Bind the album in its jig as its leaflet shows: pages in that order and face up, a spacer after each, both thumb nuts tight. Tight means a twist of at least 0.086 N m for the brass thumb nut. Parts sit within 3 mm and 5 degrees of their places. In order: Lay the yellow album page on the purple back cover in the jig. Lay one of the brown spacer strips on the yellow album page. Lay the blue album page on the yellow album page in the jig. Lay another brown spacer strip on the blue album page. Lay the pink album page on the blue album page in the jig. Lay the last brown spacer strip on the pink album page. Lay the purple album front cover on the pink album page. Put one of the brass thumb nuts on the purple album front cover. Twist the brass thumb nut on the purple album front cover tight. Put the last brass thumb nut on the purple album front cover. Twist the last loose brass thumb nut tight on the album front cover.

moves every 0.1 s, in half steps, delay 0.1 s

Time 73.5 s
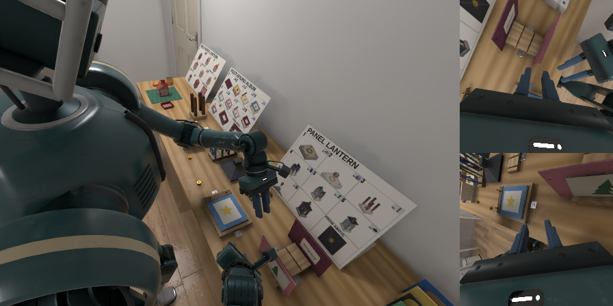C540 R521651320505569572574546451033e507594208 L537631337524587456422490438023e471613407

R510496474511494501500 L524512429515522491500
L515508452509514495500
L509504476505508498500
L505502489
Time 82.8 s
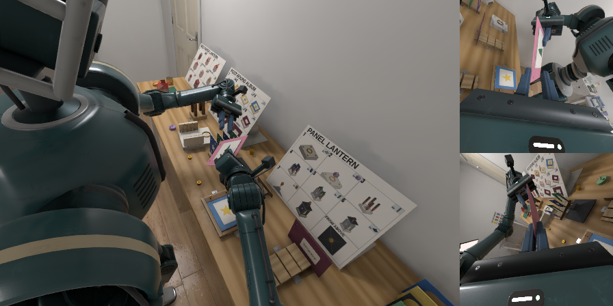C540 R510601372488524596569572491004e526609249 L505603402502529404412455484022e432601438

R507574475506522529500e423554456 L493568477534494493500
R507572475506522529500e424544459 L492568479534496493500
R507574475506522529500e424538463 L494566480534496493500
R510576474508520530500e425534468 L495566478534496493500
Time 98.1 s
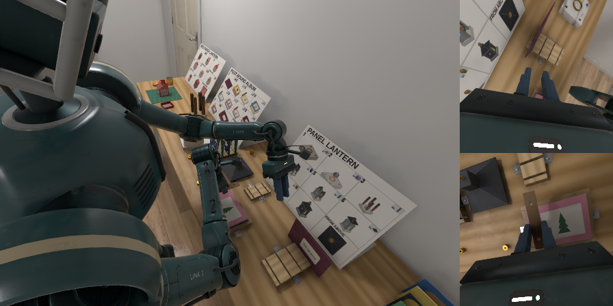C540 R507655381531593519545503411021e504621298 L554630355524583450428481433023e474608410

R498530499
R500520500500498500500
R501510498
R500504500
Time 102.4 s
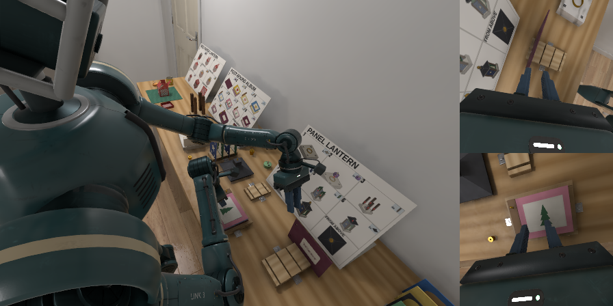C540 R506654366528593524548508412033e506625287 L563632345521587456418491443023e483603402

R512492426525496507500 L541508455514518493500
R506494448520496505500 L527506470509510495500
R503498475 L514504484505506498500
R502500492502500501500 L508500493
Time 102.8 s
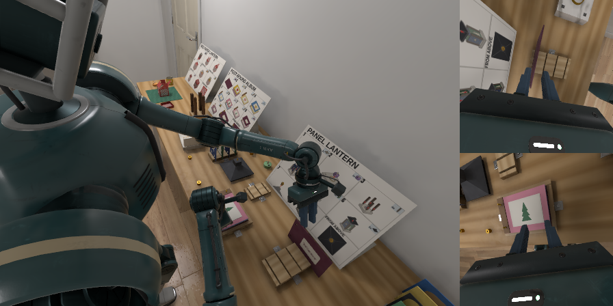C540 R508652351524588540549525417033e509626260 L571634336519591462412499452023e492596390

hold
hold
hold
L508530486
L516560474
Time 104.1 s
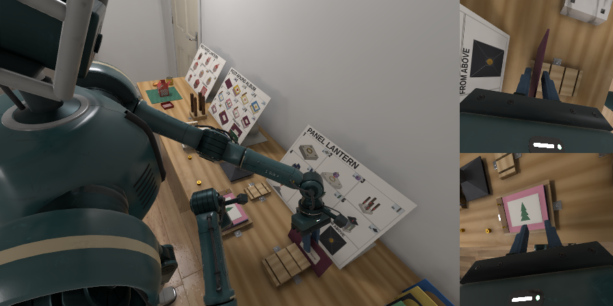C540 R508652351523588541549525417033e509626258 L576653327520591463412500453023e495595373

L500500500
hold
hold
hold
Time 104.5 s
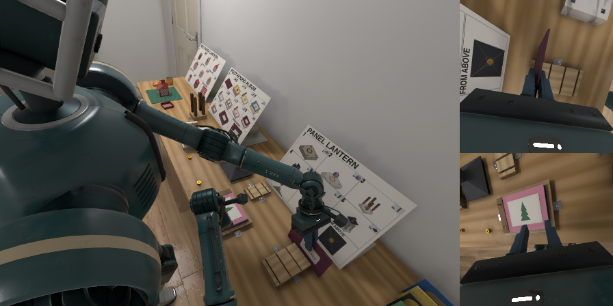C540 R508652351523588541549525417033e509626258 L576653327520591463412500453004e495595373

hold
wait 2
L500492500
L500480500
L500468500
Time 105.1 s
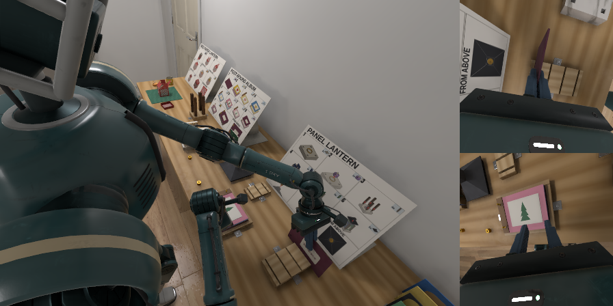C540 R508652351523588541549525417033e509626258 L576652327520591463412500453002e495595373

L500460500
L501452498
L503444499
L502422501e507480514
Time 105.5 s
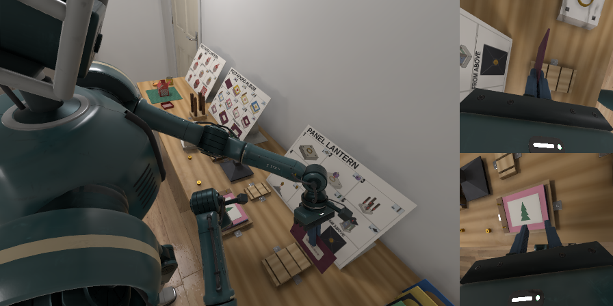C540 R508652351523588541549525417033e509626258 L576644327520591463412500453002e496593376

L499406502498500499500e509476519
L490406508493500501500e504482530
L475420521488500503500
L458442538480502504500
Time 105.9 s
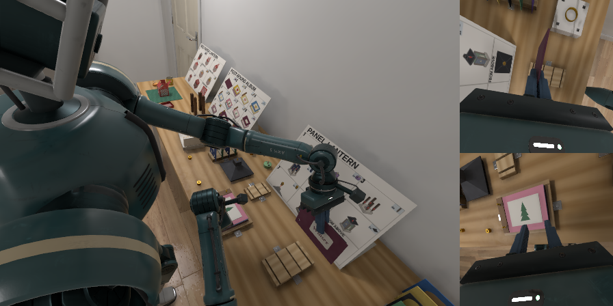C540 R508652351523588541549525417033e509626258 L575626327520590461412499453002e497589381

R500498500500500500491 L442462550473504505500
R502484501504496500500 L429470560467506505500
R505468503510490498500e507494485 L424476564464506506500
R508450502517482497500e513488475 L421478567462506507500
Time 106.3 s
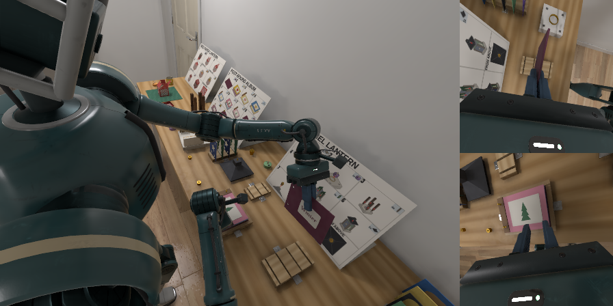C540 R509650351523588542550526418024e509626258 L564615338517582445411489456002e489596397

R510438502521478497500e519480467 L423478566462506507500
R510430502524478496500 L423478568464506507500
R509428504524478496500 L423476568464504507500e428540542
R509428504524476496500 L423476568463504505500e427540535
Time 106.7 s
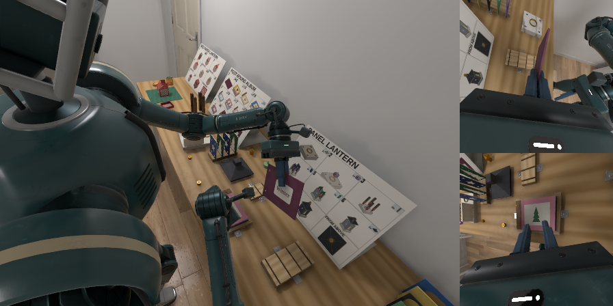C540 R510637352518580558562536431024e513622251 L547610353511564424410474465002e474606412

R510428502523476497500 L423476568463506505500e429532531
R510430502523476497500 L423476568464506507500e430524527
R509428504524476496500 L424476569464506507500
R510428507524478496500 L423474572463506505500
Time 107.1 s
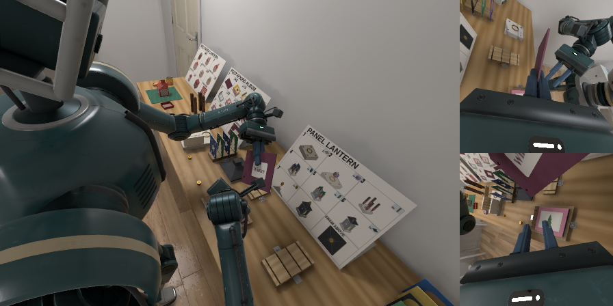C540 R512621352508568573574545450024e518615244 L530605368506543410411462476002e458614419

R509428513524478496500e518476489 L423474572463506505500e428508527
R508428526521476497500e521482507 L423474572463506505500e428498533
R507428538521476497500 L428474570464504506500e433496526
R507428552524476496500 L443480557472504505500e446492522
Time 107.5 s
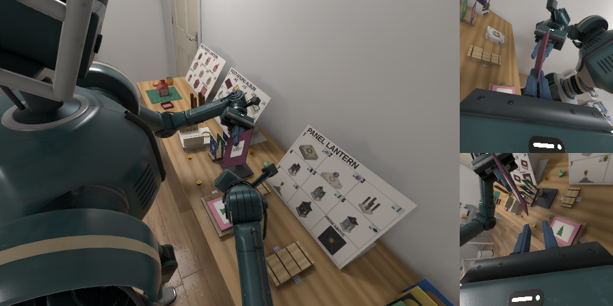C540 R514605355496554584583549472024e523609242 L513599384501518402411454491002e443615425

R505432555524478496500 L462486540479502503500e460488519
R503446546519482498500 L478492523486502502500e477490512
R504462530512488499500 L491498511
R503478517507494499500
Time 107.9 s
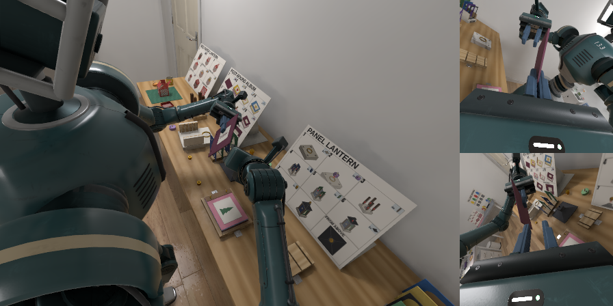C540 R515591366483540590587549494024e528607251 L504596393498501400413451501002e434613429

R501490507504498500500 L500500500
hold
hold
hold
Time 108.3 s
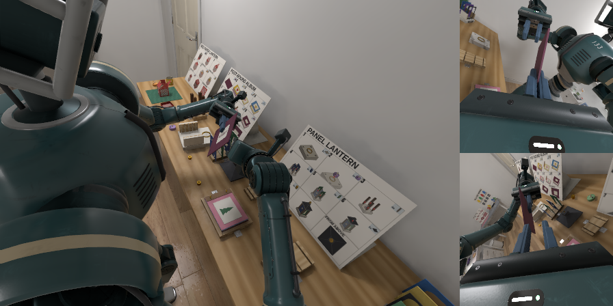C540 R516587368481536591587549499024e529606253 L503595393498501400413451501002e433613429

R472494518
R446490537502498501500
R451504554
R473520564
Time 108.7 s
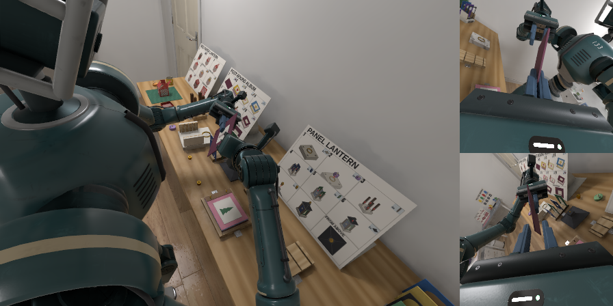C540 R508586374480536591587549500024e529607259 L503596393498501400413451501002e433613429

R485524561
R490520550
R494512528
hold
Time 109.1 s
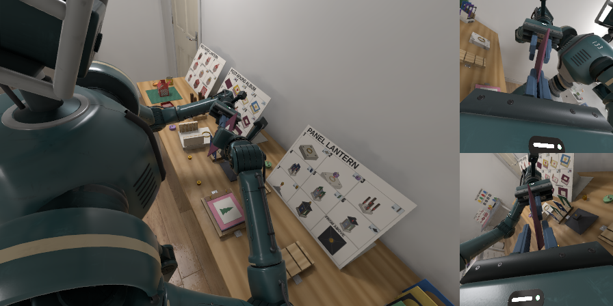C540 R505591386480536591587549500024e527609271 L503596394498501400413451501002e433613429

hold
R501500498500500500476
hold
hold
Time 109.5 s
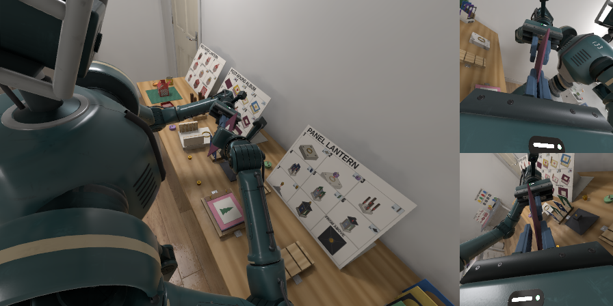C540 R505591386480536591587549500014e527609271 L503596393498501400413451501002e433613429

hold
hold
R497498501
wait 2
L502502501500500500520
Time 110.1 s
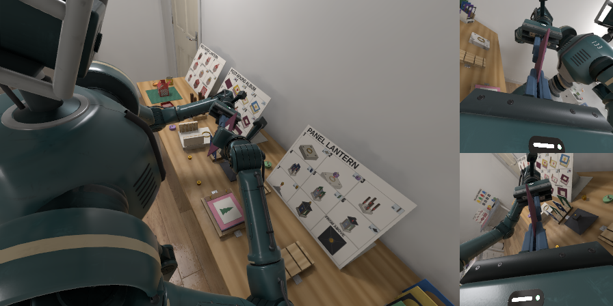C540 R505592386480536591587549499002e527609271 L503595394498501400413452501002e433613429

hold
L500500500
hold
hold
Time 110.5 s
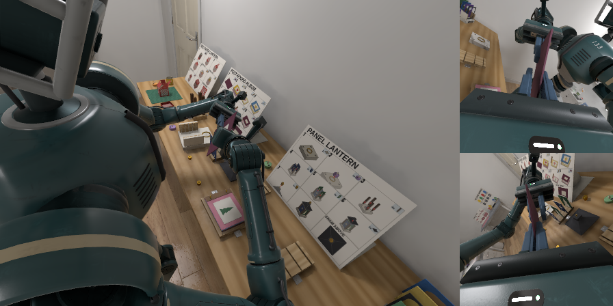C540 R505591386480536591587549500002e527609271 L503596394498501400413452502022e433613429

hold
R501500494 L501500512
R500500480 L501500531
R500504467501502503500e493514468 L501504547503498499500e500474524
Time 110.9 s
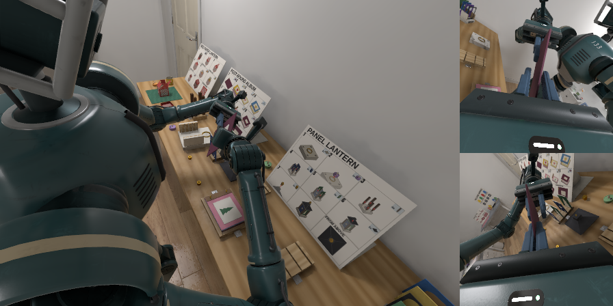C540 R505591385480536591587549500002e527609271 L503596395498501400413451501022e434613429

R500512456501504507500e483522455 L498514552509498500500e494462532
R504526458503508512500e475528444 L498526539516498499500e490462531
R507540466505514518500 L498542514524496496500e484472521
R508550473507516523500 L497552492531496494500
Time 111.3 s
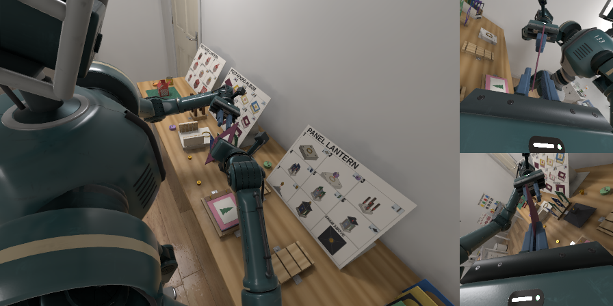C540 R506596376482533593583555496002e524613261 L503600404500509400412453496022e433606435

R508554477507518528500 L494558480533496495500
R508556477507520528500 L495558478533496495500
R510558478507520528500 L495560478536496494500
R510558478507520528500e436532457 L497558479536494494500
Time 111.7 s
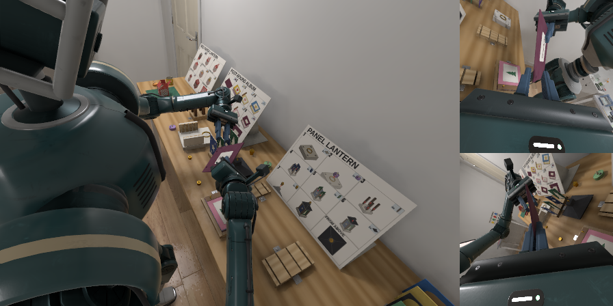C540 R508607371490525596570571489002e512622250 L502612400504533406411459482022e428604437

R510560478507520528500e436530462 L497558479536494494500
R510558478507518528500e439522465 L497558479535494496500
R510558478507518528500e443516467 L497558479535494496500
R510558478507520528500 L496558480535496496500
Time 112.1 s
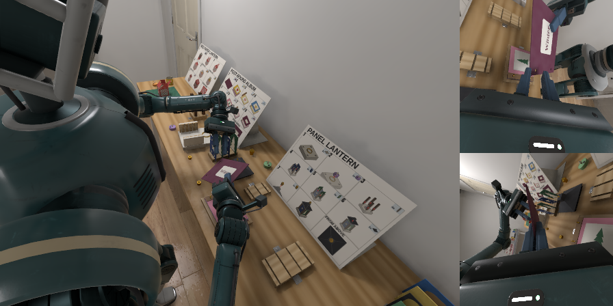C540 R511620366499518598551585485002e499628241 L502625396510557418410469468022e422603438

R510560478505520527500 L496556480533496495500
R510560478505518527500 L498556481534494493500
R510560478506518529500 L498556481536494494500
R510560478507518528500 L495554482536496494500
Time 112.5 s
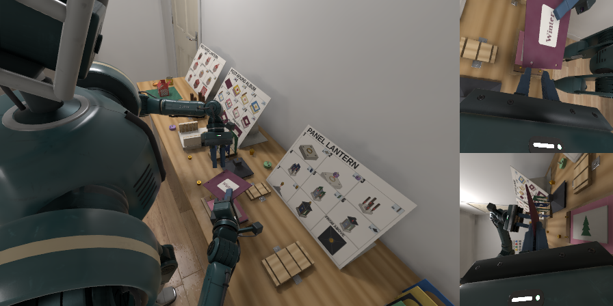C540 R513634361510514599530594484002e489629235 L501638391516575436411483458022e418603438

R510564478505518527500 L495556482536496494500
R508564482505516522500 L496548485530496496500
R506560487504512515500 L498534490521496497500
R503548493502506510500 L501520494512498497500
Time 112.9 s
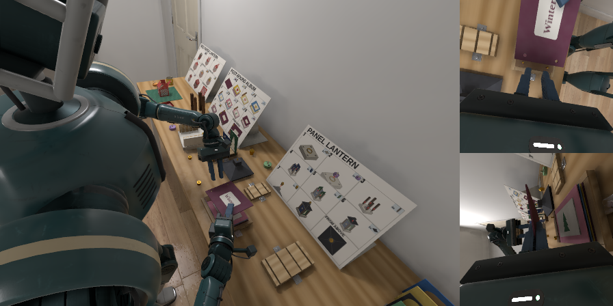C540 R515649357521512597509599486002e486629231 L500649388521588457412498453022e418605436

R502534496 L500510496507500499500
R500520500 L498504499
R497510501
L500500500
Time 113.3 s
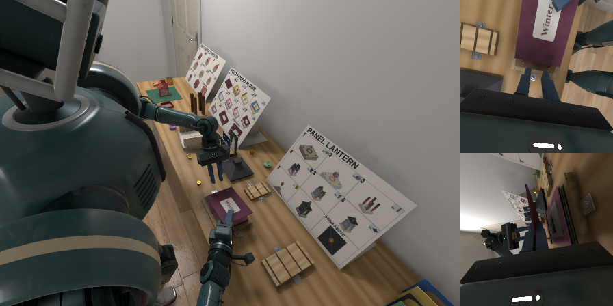C540 R516654356521512597507599486002e490627232 L500651387521589460412500453022e418606436

R500500500
hold
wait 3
R497502507
R493504515502502501500
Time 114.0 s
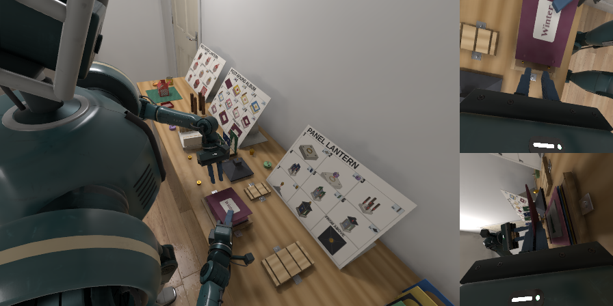C540 R516654356521512597507599486002e490627232 L500651387521589460412500453022e418606436

R492506516
R494506513
R497506507
R499504502501500498500e507498503
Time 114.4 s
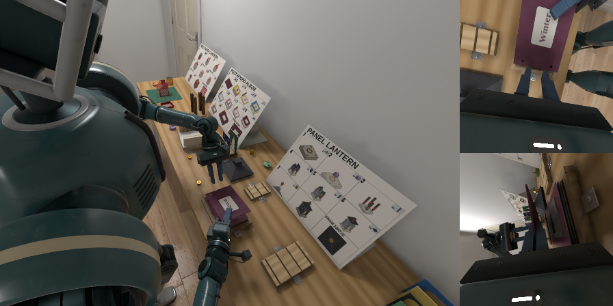C540 R514655359522512597507599487002e488630235 L500650387521589460412500453022e418606436

R500504500e510496502
R500506500e506498501
R500508500e506498501
R500508500e508498502
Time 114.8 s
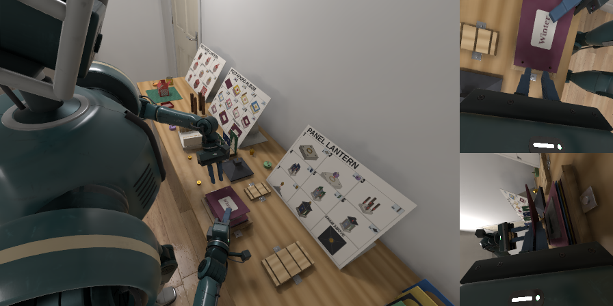C540 R514656360522511597507599487002e489629235 L500651387521589460412500453022e418606436

R500510500e508498502
R500510500e508498502
R500506500e505498503
Re502500501
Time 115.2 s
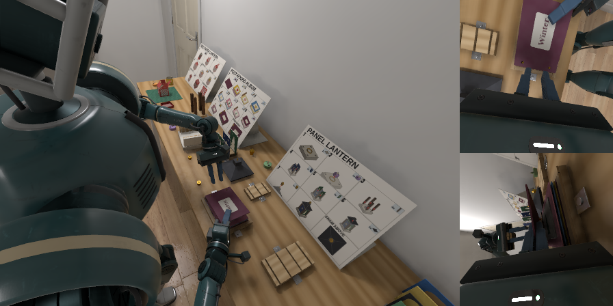C540 R514659360522511597507599487002e491629236 L500651387521589460412500453022e418606436

R500500500
hold
R500498500498500499500 L497500503500496500514
R498492504491500496500 L483504512501484503500
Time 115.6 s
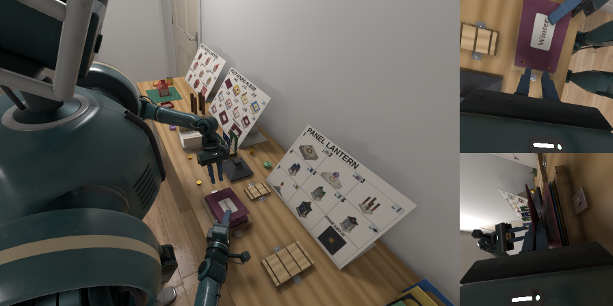C540 R514659360522511597507599487002e491629236 L500651387521589460412500453022e418606436

R498486504486500492534 L465510524500472504500
R500490500490502493500 L442516540501464503500
L428518551504460500500
L432522548504462500500
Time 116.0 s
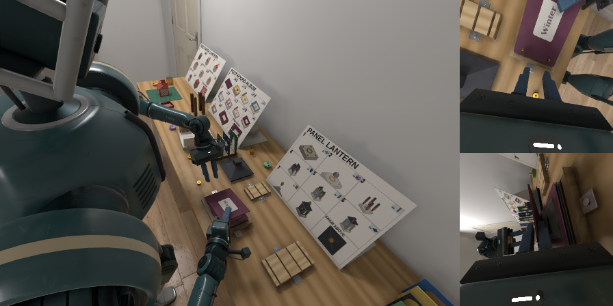C540 R514657360523517596511597480015e480632237 L493653392527590465422498437032e408599438

L446528537500466500500
L465526524500478500500
R501500498 L481522513503492499500
R508500488 L493514506
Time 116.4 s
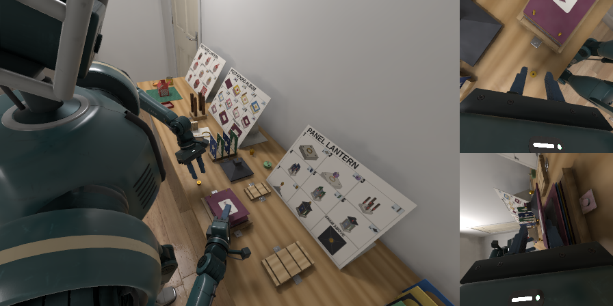C540 R514657360523517596511597480036e479632237 L481658400534590473440499420036e397581442

R514496474 L497508503
R524490458
R527482451
R524462458
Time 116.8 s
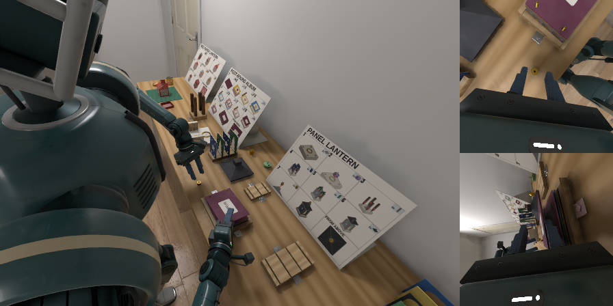C540 R517656355523517596511597480036e484629231 L480660401535590474440500420036e397581442

R517440473e472492474
R508418488e437514498
R503408497e433522516
R505422498498502499500e453518520
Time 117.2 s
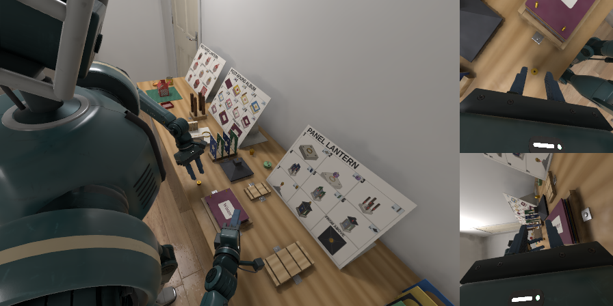C540 R520643348523517596511597480036e480627226 L480660401535590474440500420036e397581442

R504446500e475512515 L500500500
R502470501e489506510
hold
hold
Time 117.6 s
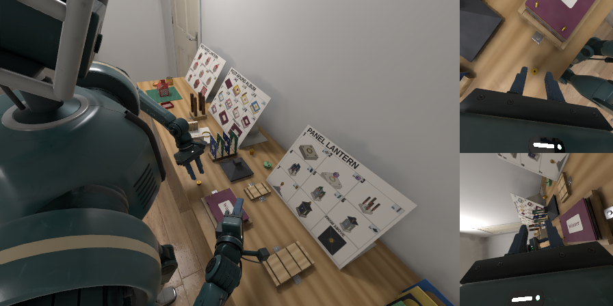C540 R521631348523518596511597479036e473630229 L480660401535590474440500420036e397581442

hold
L505522498
L509542495
L508542497
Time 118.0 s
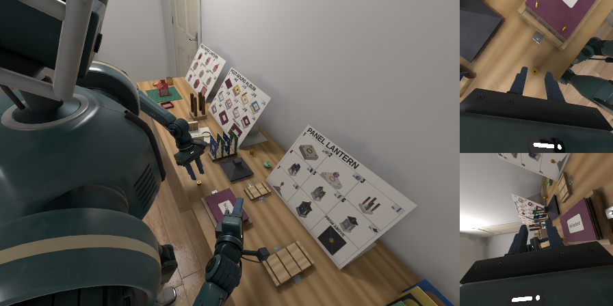C540 R521631348523518596511597479036e473630229 L481662401535590474440500420036e397583441

L505532498
L501524498
L500518500
L498510499
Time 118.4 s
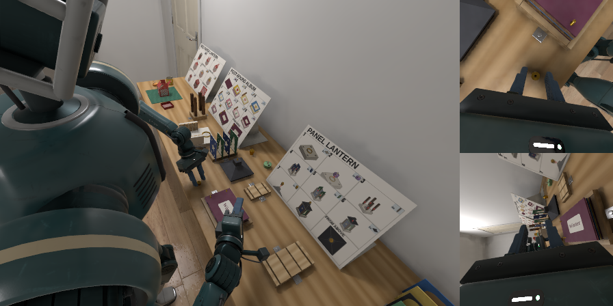C540 R521631348523518596511597479036e473630229 L482669400535590474440500420036e397592438

hold
hold
L500500500
L500500500500500500473
hold
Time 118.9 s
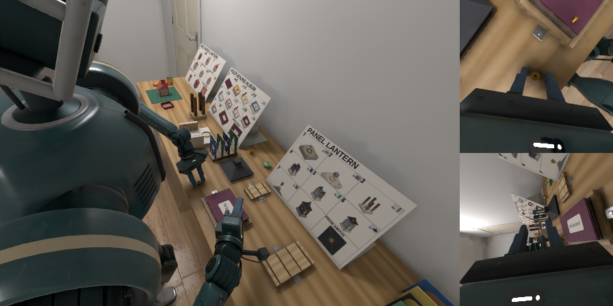C540 R521631348523518596511597479036e473630229 L482671400535590474440500420036e397593437

hold
hold
hold
hold
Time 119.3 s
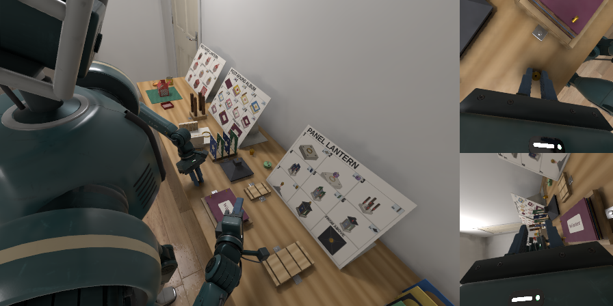C540 R521631348523518596511597479036e473630229 L482671400535590474440500420017e397593437

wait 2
L502488501
L502470501500498500500
L508450497497488501500
L516436494494478504500
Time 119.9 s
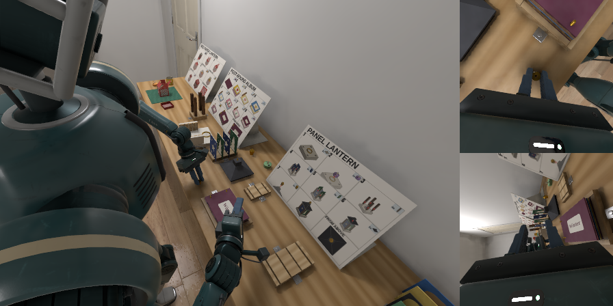C540 R521631348523518596511597479036e473630229 L482668400535590474441500419017e397590438

L530430487496474505500
L544436481498472504500
L560456470502470501500
L570476466503468499500
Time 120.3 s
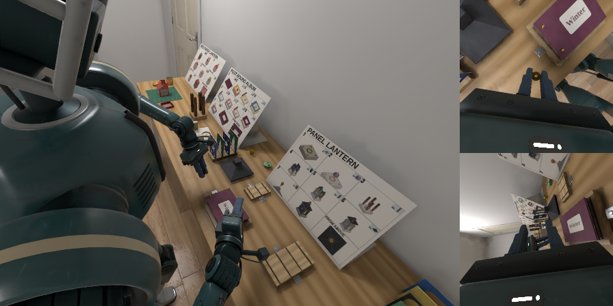C540 R521631348523518596511597479036e473630229 L488653398537590478457496410017e399592439

L575494466503468499500
L570510468503470499500
L551514475503482497500
L529512485503494497500
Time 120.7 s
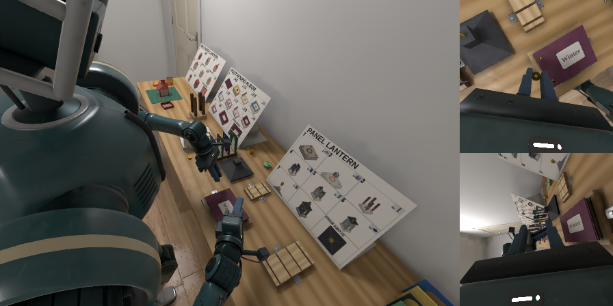C540 R521631348523518596511597479036e473630229 L503651390541590489479498402017e413613429

L514510493503498497500
L506506496
hold
L500500500
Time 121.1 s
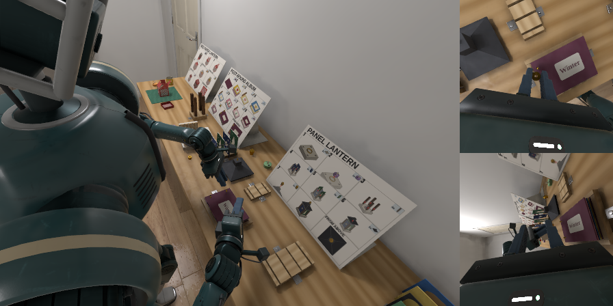C540 R521631348523518596511597479036e473630229 L508653388543590492482500402017e417618425

hold
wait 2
L516510494
L530520492
L523522493
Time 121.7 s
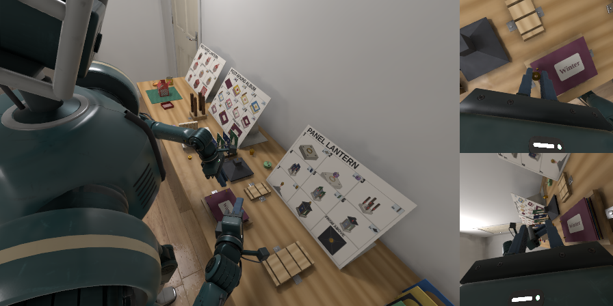C540 R521631348523518596512597479036e473630229 L509654388543590492482500402017e419618425

L506520496
L497516497
L496512498
L498510499
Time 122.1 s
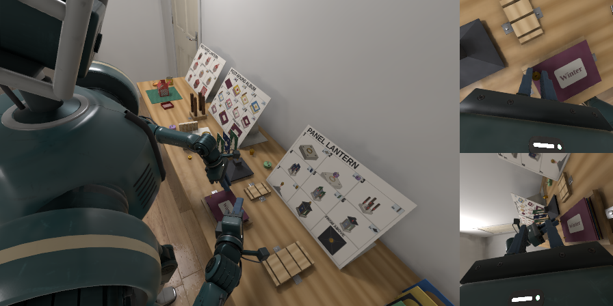C540 R521631348523518596511597479036e473630229 L512658387543590492482500402017e420620422

L500510500
L500510500
L500508500
L498504499
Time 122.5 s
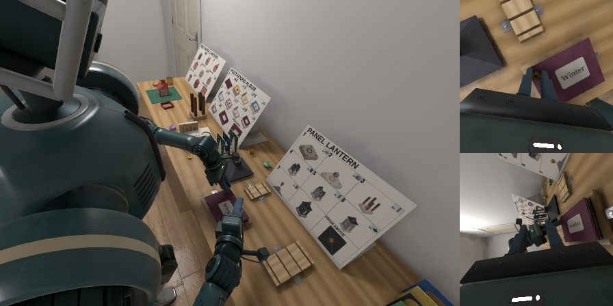C540 R521631348523518596511597479036e473630229 L512661387543590492482500402017e420621422

L498502499
hold
hold
L500502500500500500514
L500502500500500500512
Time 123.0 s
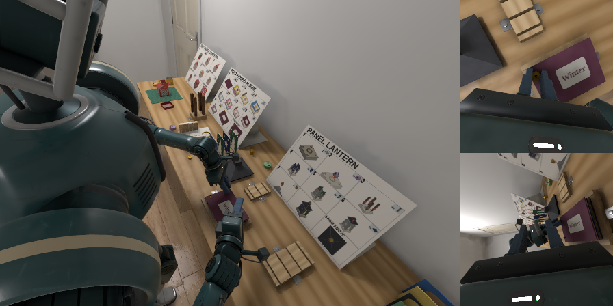C540 R521631348523518596511597479036e473630229 L512661387543590492482500402017e419621422

hold
hold
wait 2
L500500500499494511500
L498502499499484526500
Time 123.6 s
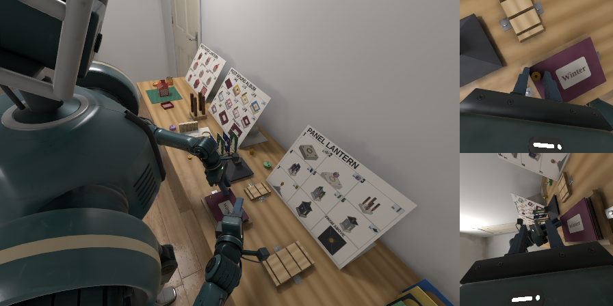C540 R521631348523518596511597479036e473630229 L512661387543590492482500402029e419621422

L498504499497472536500
L498502499496460542500e572514478
L496500500496444542500e579496495
L497500501500432539500e579478510
